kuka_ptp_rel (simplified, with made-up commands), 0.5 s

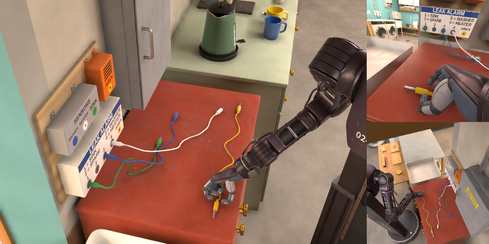R joints -44 12 13 118 -10 -34 85, 267 -303 13, 48 26 -84, 47 -88 0, 14, tips 14 21 91, 14 58 92, 5 37 63, -9 33 55, -18 33 50. Torso joints 888. Base. Camera 840 211 991, -49 -57 -66, -76 65 0

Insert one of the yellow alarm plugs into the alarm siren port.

PTP_REL {A1 1.35, A2 -0.90, A3 -0.31, A4 -2.82, A5 -0.82, A6 1.79, A7 -0.28}
GRIP(8.6)
SET_thumb({thumb_x -0.7, thumb_y -2.9, thumb_z 0.1})
SET_index({index_x 0.4, index_y -6.9, index_z 0.1})
